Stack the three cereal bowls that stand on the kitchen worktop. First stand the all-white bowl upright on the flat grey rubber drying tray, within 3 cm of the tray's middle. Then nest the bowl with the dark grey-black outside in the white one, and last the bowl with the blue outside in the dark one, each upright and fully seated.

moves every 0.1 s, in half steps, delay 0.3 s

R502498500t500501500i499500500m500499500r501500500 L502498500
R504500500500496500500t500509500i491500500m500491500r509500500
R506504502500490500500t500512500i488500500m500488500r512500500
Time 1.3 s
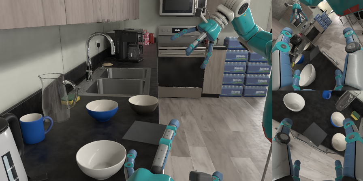C518 R542528442433574499522522595126t500427623i572500623m500572623r428500623e622520490 L512558324543507590590499457126t500573623i573500623m500427623r427500623e551581249

R508510505500482502500t500511500i489500500m500489500r511500500
R510516507502474502500t500508499i490500499m500490499r510500499
R510522505504468502500t500506500i489500500m500489500r511500500
R508526503504464504500t500505500i489500500m500489500r511500500
R504530500504462504500t500506500i488500500m500488500r512500500
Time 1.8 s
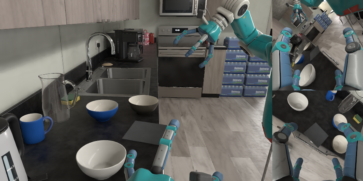C518 R544531443433574489507521598102t500442623i557500623m500557623r443500623e624528490 L512558324543507590590499457126t500573623i573500623m500427623r427500623e551581249

R500532498506464506500t500507500i489500500m500489500r511500500
R496534494507464509500t500508500i489500500m500489500r511500500
R493538491509464511500t500508500i489500500m500489500r511500500e515540489
R489540487511466511500t500508500i495500500m500495500r505500500e511534491
R483544483511466513500t500509500i495500500m500495500r505500500
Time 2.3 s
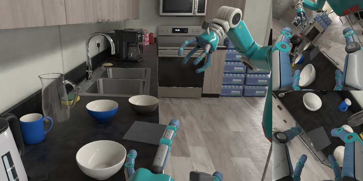C518 R544539443436572472476516596079t500451623i543500623m500543623r457500623e628543488 L512558324543507590590499457126t500573623i573500623m500427623r427500623e551581249

R478546476513466513500t500502500
R472550474515470515500t500507499i486500497m500486497r514500497
R464552467517472517500t500504500i498500500m500498500r502500500
R457556459519472517500t500505500
R447558450521476517500t500504500i499500500m500499500r501500500
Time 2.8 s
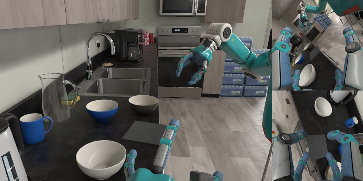C518 R539552437439568460447501584060t500460623i533500623m500533623r467500623e628552485 L512558324543507590590499457126t500573623i573500623m500427623r427500623e551581249

R440560444523480516500t500502500i503500500m500503500r497500500
R436558439525486514500i502500500m500502500r498500500e412518496
R434554437527490512500e397534483
R432548433526494506500e384544468
R431544431526498502500e373546451
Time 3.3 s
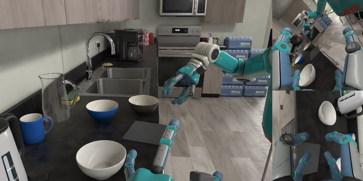C518 R524569424437568461432476569053t500466623i532500623m500532623r468500623e612555485 L512558324543507590590499457126t500573623i573500623m500427623r427500623e551581249

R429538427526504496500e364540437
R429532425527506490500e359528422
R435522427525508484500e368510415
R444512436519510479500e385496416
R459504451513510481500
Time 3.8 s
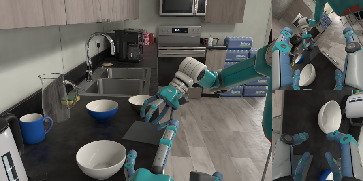C518 R503582403440577480430461560055t500466623i534500623m500534623r466500623e578566471 L512558324543507590590499457126t500573623i573500623m500427623r427500623e551581249

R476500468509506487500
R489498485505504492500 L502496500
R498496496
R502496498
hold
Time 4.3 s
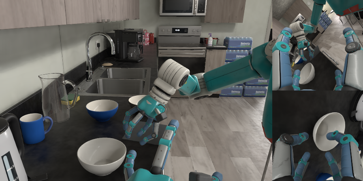C518 R495583394449586492429464561055t500466623i534500623m500534623r466500623e558564455 L512558324543507590590499457126t500573623i573500623m500427623r427500623e551581249

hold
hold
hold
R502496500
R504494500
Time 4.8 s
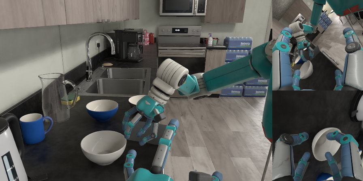C518 R495583394449586492429464561055t500466623i534500623m500534623r466500623e557564455 L512558324543507590590499457126t500573623i573500623m500427623r427500623e551581249

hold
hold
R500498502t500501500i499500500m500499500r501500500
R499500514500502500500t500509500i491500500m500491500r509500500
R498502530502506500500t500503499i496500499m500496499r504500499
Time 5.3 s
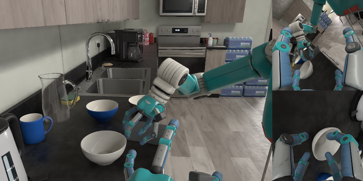C518 R495583394449586492429464561055t500466623i534500623m500534623r466500623e557564455 L512558324543507590590499457126t500573623i573500623m500427623r427500623e551581249

R497502548502512500500t500511497i484500495m500484495r516500495
R496502556500514500500t500505500i495500500m500495500r505500500
R497502548500512498500t500503501e521502521
R500502534500508500500t500501501i501500502m500501502r499500502
R501500516500504500500t500505498i492500497m500492497r508500497
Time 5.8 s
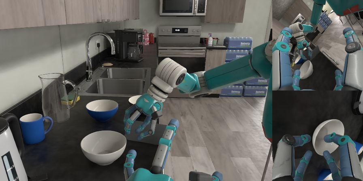C518 R494584403449586496434463566033t500475621i522500621m500522621r478500621e561563460 L512558324543507590590499457126t500573623i573500623m500427623r427500623e551581249

Rt500514494i480500491m500480491r520500491
Rt500502499i497500499m500497499r503500499
Rt500504499i494500498m500494498r506500498
R500500500t500492504i512500505m500512505r488500505
R494514500
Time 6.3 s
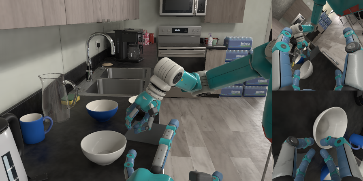C518 R494584408449586498436464568014t500484619i512500618m500512618r488500618e563563462 L512558324543507590590499457126t500573623i573500623m500427623r427500623e551581249

R488532499
R480550499t500498501
R476560498t500504500i497500501m500497501r503500501
R480552499t500505500
R488536499t500505500
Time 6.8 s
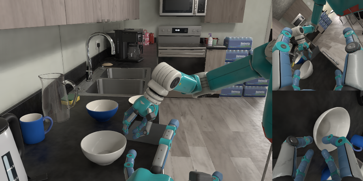C518 R491591408449586498436464568032t500477623i523500623m500523623r477500623e563565461 L512558324543507590590499457126t500573623i573500623m500427623r427500623e551581249

R494516500500500502500t500505500i495500500m500495500r505500500
Rt500505500i495500500m500495500r505500500
Rt500499500i495500500m500495500r506500500
Ri494500500m500494500r506500500
Ri494500500m500498500r506500500
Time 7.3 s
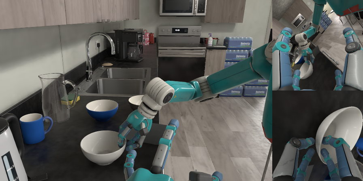C518 R487600407449586498436463568020t500484623i517500623m500517623r483500623e564568459 L512558324543507590590499457126t500573623i573500623m500427623r427500623e551581249

Ri494500499m500500499r501500499
Ri493500499m500500499
Ri496500499m500497499r503500499
Rt500509496i485500491m500484492r517500492
Rt500518490i474500481m500473483r529500482
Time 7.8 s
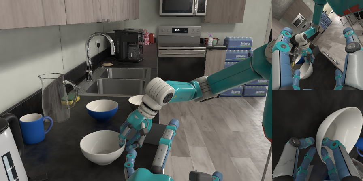C518 R487600407449586498436463568021t500481623i512500624m500516624r485500624e564568459 L512558324543507590590499457126t500573623i573500623m500427623r427500623e551581249

Rt500523485i466500471m500467474r535500472
Rt500519488i467500473r534500473
Ri468500473
Rm500470476r533500474
Rt500511493i470500475
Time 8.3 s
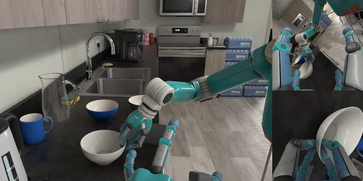C518 R487601408450586498436464568010t500487620i509500623m500511622r488500623e564568459 L512558324543507590590499457126t500573623i573500623m500427623r427500623e551581249

hold
hold
Rr529500477
R504480502t500511492i470500474r526500480e502502500
R508462507500502502500t500510493i472500476m500473478r525500481
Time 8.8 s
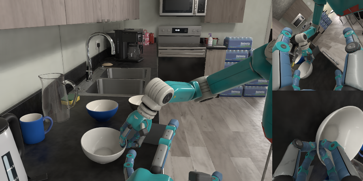C518 R487600407449586498436464568003t500493618i508500622m500509621r493500621e564568459 L512558324543507590590499457126t500573623i573500623m500427623r427500623e551581249

R523446522500504502500t500505497i478500484m501479486r518500489
R539436543500508502500t500507495i475500480m501476482r520500486
R556442564500510502500t500510493i473500477m501473479r523500483
R567458577500512502500t500512492i470500474m501470475r526500480
R572474583500512500500m501471475e580484562
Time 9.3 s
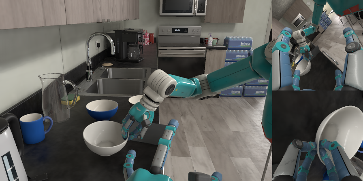C518 R493589414449586500439464571004t500492618i508500622m500510622r493500621e566565463 L512558324543507590590499457126t500573623i573500623m500427623r427500623e551581249

R574482583500514502500m501471475r525500481
R574492583500514502500m502471475
R572500583500514502500m502471475
R567512579500512500500m502471475
R559520568502508500500t501512491m502471475e598476529
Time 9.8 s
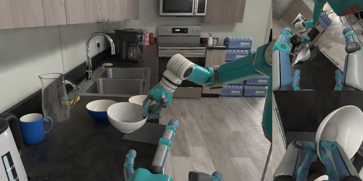C518 R510585434449586505447464577004t500492618i508500622m500509622r493500621e587558479 L512558324543507590590499457126t500573623i573500623m500427623r427500623e551581249

R543524547502506502500t501512491m502471475
R524524528t501512491m502471475r525500482
R511514511500502502500t501512491m502470475
R504504502t501512491m503470475r524500482
Rt501512491m503470474
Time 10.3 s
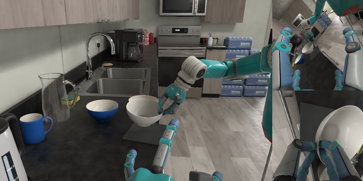C518 R523591450450586509452464580004t500492618i508500622m500509622r493500621e608553486 L512558324543507590590499457126t500573623i573500623m500427623r427500623e551581249

Rm503470475
Rm503470475r524500483
R502496502498500500500t501512491m503470474
R500496502492500497500t501512491m503470474
R498500504486500495500t501513491m503470474
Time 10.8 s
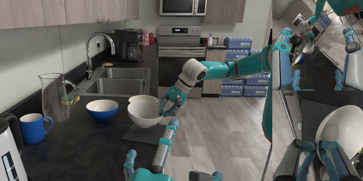C518 R523592450450586509453464581004t500492618i508500622m500509622r493500621e609553486 L512558324543507590590499457126t500573623i573500623m500427623r427500623e551581249

R498506506484500495500t501513491i470500473m503470474r523500484
R500518504488500495500t501513491m504470474
R500530502492500497500t501513491m504470474
R502530500t501513491m504470474
R502522500498500500500t501511493i473500478m502473479r519500488
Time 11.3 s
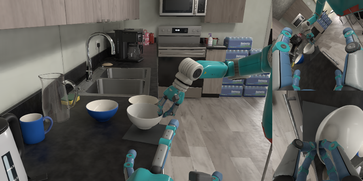C518 R523594451455589500451475584003t500492618i507500622m500509622r493500621e610553486 L512558324543507590590499457126t500573623i573500623m500427623r427500623e551581249

R502510500t500505497i487500492m502488492r509500495
Rt500499500i501500500m500501500r499500500
R500504500t500498500i502500500m500502500r498500500
Rt500497500i503500500m500503500r496500501
Rt500496501i503500500m500503500r495500501
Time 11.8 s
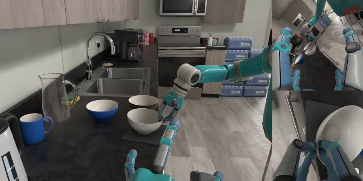C518 R523599451456590498451478584005t500492618i509500623m500510622r493500621e611556485 L512558324543507590590499457126t500573623i573500623m500427623r427500623e551581249

Rt500488503i513500500m500511500r485500502
Rt500484504i514500500m500513500r481500503
Rt500488504i510500500m500510501r479500504
Rt500496502m500504501r481500504
Rt500498501i501500500m500502501
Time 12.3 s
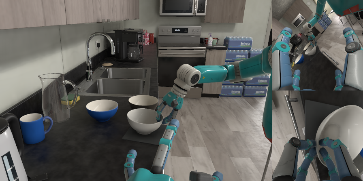C518 R523600451455589498451477584025t500481621i518500623m500519622r486500620e611556485 L512558324543507590590499457126t500573623i573500623m500427623r427500623e551581249

Rt500503499i493500498m500494498r504500500
Rt500508497i486500495m500486495r519500495
Rt500513495i480500491m500480491r526500490
Rt500509496i486500493m500485493r518500492
Rt500494503i512500504m500509504r491500504
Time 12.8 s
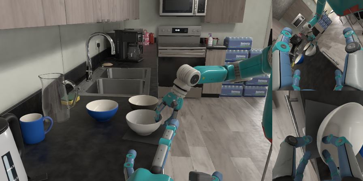C518 R523600451456590498451478584029t500478622i518500621m500521622r477500622e611556485 L512558324543507590590499457126t500573623i573500623m500427623r427500623e551581249

Rt500491504i516500505m500513505r487500506
Rt500491504i517500506m500514505r485500506
Rt500497501i507500502m500506501r493500502
Rt500501500i501500500m500500499r499500500
Ri497500499m500497499r502500499
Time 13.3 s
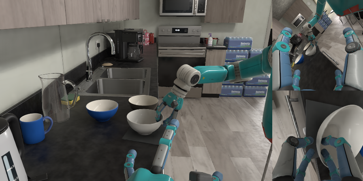C518 R523600451456590498451478584037t500475624i525500624m500525624r475500624e611556485 L512558324543507590590499457126t500573623i573500623m500427623r427500623e551581249

hold
hold
R504490500r501500500
R510476501
R514462503502502500500
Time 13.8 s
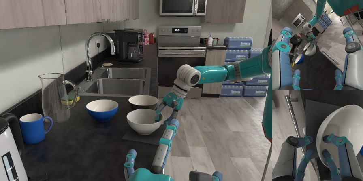C518 R523600451456590498451478584033t500477623i524500623m500523623r476500623e611556485 L512558324543507590590499457126t500573623i573500623m500427623r427500623e551581249

R518454507502504500500
R514452525504510500500
R509456551506520502500e519472509
R503464568508528503500e516478505
R499474576508532501500e510484505
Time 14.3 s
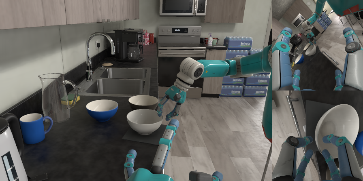C518 R526591454455589501454476586033t500477623i524500623m500523623r477500623e613549487 L512558324543507590590499457126t500573623i573500623m500427623r427500623e551581249

R493480578510534503500
R491488578510534503500
R489494577510532503500
R489498575508530503500
R490504561506522502500
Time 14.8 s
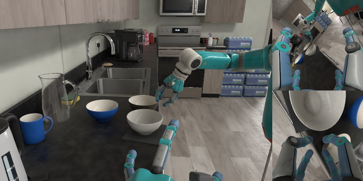C518 R525585474457588521481468593033t500477623i524500623m500523623r477500623e615545489 L512558324543507590590499457126t500573623i573500623m500427623r427500623e551581249

R491508541504514500500
R495508522
R497502510
hold
hold
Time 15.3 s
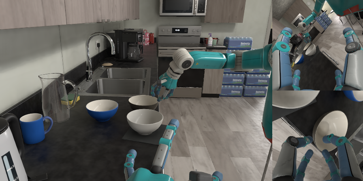C518 R522586488460586532498464593033t500477623i524500623m500523623r477500623e613545489 L512558324543507590590499457126t500573623i573500623m500427623r427500623e551581249

R502498498
hold
R502500500
R502512502500502500500
R500528506
R495542510
R491550511t500505500i496500500m500496500r504500500e495538488
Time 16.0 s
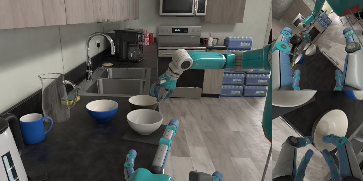C518 R522587489461586532498464593033t500477623i524500623m500523623r477500623e613546489 L512558324543507590590499457126t500573623i573500623m500427623r427500623e551581249

R491542509i495500500m500495500r505500500e497532490
R492530505t500506500i495500500m500495500r505500500
R496512504t500506500i495500500m500495500r506500500
Rt500505500i495500500m500495500r506500500
Ri495500500m500495500r506500500
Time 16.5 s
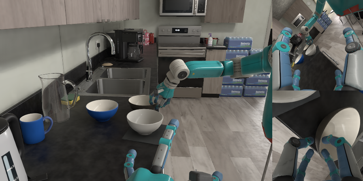C518 R520599491461586533498464593024t500482623i520500623m500519623r480500623e612552486 L512558324543507590590499457126t500573623i573500623m500427623r427500623e551581249

Rt500500499i495500500m500494500r506500500
Ri495500500m500494500r506500500
Ri494500499m500493499r501500499
Ri499500499m500492499
Rt500506497i489500494m500488493r513500493
